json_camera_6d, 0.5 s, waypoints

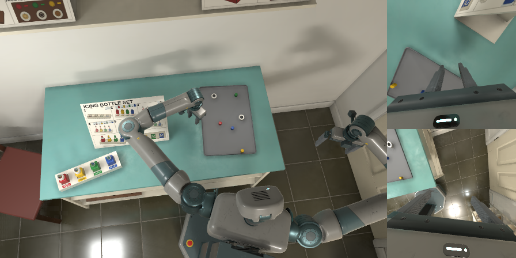R 644 84 1420, -2 37 93, 96 25 -8, 128. L 1 -56 1696, -3 37 93, -71 -66 25, 45. Base. Camera 1659, 2 -36 -93
{"right": {"position": [0.644, 0.084, 1.420], "rotation": [0.266, -0.895, 0.357, 0.964, 0.254, -0.080], "gripper": 0.128}, "left": {"position": [0.001, -0.056, 1.696], "rotation": [-0.707, 0.648, -0.282, -0.706, -0.663, 0.248], "gripper": 0.045}, "base": [0.000, 0.000, 0.000]}

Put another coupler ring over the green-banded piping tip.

{"right": {"position": [0.645, 0.085, 1.420], "rotation": [0.266, -0.895, 0.357, 0.964, 0.255, -0.079], "gripper": 0.128}, "left": {"position": [0.125, -0.214, 1.801], "rotation": [-0.399, 0.851, -0.342, -0.917, -0.380, 0.124], "gripper": 0.045}, "base": [0.000, 0.000, 0.000]}
